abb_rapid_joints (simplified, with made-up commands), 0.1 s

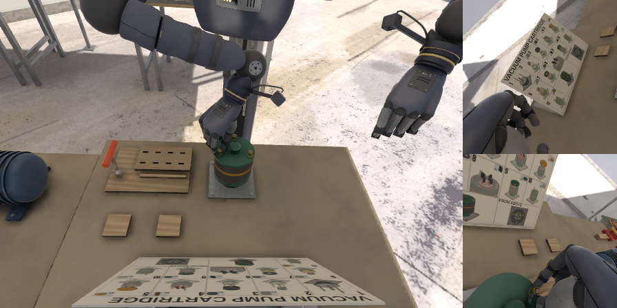R joints 84 -1 -112 104 53 -100 141, 428 39 998, 2 -1 -100, 86 -50 2, 0, tips 15 36 124, 16 58 125, 7 45 63, -10 42 56, -22 42 51. L joints 38 102 -44 126 93 -43 3, 418 372 1149, 1 -1 -100, -91 42 -1, 15, tips 17 -26 106, 17 -68 108, 7 -44 74, -10 -40 66, -21 -39 59. Torso joints 840. Base. Camera 865 143 1490, -65 -11 -75, -23 97 6
T_ROB_R: MoveAbsJ [83.9,-0.5,-112.0,104.4,53.1,-100.0,140.6], v10, fine, tool0;
T_ROB_R: g_MoveTo 0.5;
T_ROB_R: Set_thumb [14.6,36.0,124.3];
T_ROB_R: Set_index [16.3,58.4,125.2];
T_ROB_R: Set_middle [6.9,44.5,63.0];
T_ROB_R: Set_ring [-9.8,42.3,56.2];
T_ROB_R: Set_little [-22.0,42.1,51.2];
T_ROB_L: MoveAbsJ [38.0,102.2,-43.5,125.5,93.3,-43.0,3.0], v10, fine, tool0;
T_ROB_L: g_MoveTo 14.6;
T_ROB_L: Set_thumb [17.4,-26.2,106.1];
T_ROB_L: Set_index [17.3,-67.7,108.2];
T_ROB_L: Set_middle [6.6,-43.7,73.8];
T_ROB_L: Set_ring [-10.1,-40.2,66.2];
T_ROB_L: Set_little [-21.1,-39.0,59.4];
Set_torso [839.8];
Set_base [0.0,0.0,0.0];

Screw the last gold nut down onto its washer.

T_ROB_R: MoveAbsJ [83.1,-1.4,-111.4,102.9,54.1,-102.1,142.8], v60, fine, tool0;
T_ROB_R: g_MoveTo 0.0;
T_ROB_R: Set_thumb [16.5,53.4,117.9];
T_ROB_R: Set_index [18.3,43.6,119.3];
T_ROB_R: Set_middle [6.9,44.7,62.9];
T_ROB_R: Set_ring [-9.8,42.5,56.0];
T_ROB_R: Set_little [-21.7,42.1,51.0];
T_ROB_L: MoveAbsJ [38.0,102.3,-43.5,125.6,93.3,-43.0,3.1], v10, fine, tool0;
T_ROB_L: g_MoveTo 15.2;
T_ROB_L: Set_thumb [17.3,-25.5,106.8];
T_ROB_L: Set_index [17.3,-68.2,108.1];
T_ROB_L: Set_middle [6.6,-43.8,73.7];
T_ROB_L: Set_ring [-10.1,-39.5,66.0];
T_ROB_L: Set_little [-21.4,-39.4,59.0];
